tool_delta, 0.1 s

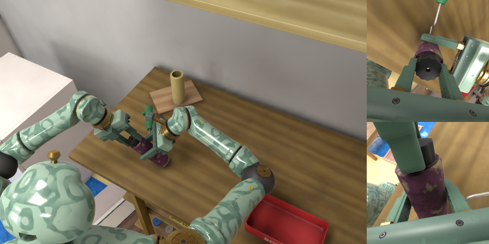R -187 902 647, -72 69 -6, -9 0 100, 53. L -217 836 643, 52 85 4, 85 -52 9, 38. Base. Camera 1778, -4 76 65, 100 6 0

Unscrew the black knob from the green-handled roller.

R499499501500501498490 L501500500499500445490 B500500500
